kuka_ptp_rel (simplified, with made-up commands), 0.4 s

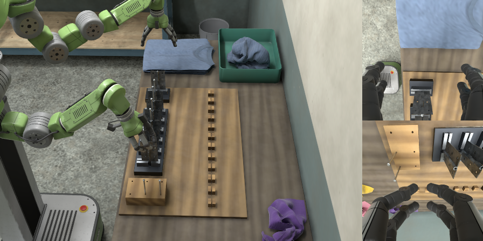R joints 0 -17 83 63 48 -131 -42, 569 -190 229, 42 1 -91, -1 100 1, 14, tips 18 -15 146, 18 15 146, -18 15 147, -18 -15 147. L joints 29 27 71 12 123 139 -83, 549 479 217, 0 7 -100, 100 0 0, 126, tips 19 74 146, 18 -74 147, -18 -74 146, -18 74 147. Torso joints 744. Base. Camera 751 -1300 1369, -4 73 -68, 100 5 -2

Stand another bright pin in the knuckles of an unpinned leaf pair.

R: PTP_REL {A1 9.82, A2 -0.36, A3 -6.73, A4 2.65, A5 -0.39, A6 6.80, A7 -12.63}
R: GRIP(14.4)
L: PTP_REL {A1 0.04, A2 0.04, A3 -0.08, A4 0.01, A5 0.05, A6 -0.04, A7 0.00}
